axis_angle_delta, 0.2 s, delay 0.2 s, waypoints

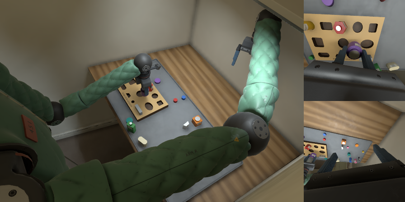R 974 -127 367, -24 -12 -96, 35 -93 3, 110. L 656 211 119, 0 0 -100, -32 -95 0, 44. Camera 233 -410 1085, 34 46 -82, 79 -61 -1

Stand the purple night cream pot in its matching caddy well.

right position: 0.0 0.0 0.0; rotation: 0.37 -0.49 0.79 0.3
left position: -0.1 4.8 -3.5; rotation: 0.59 0.24 -0.77 0.7; gripper: 3.4
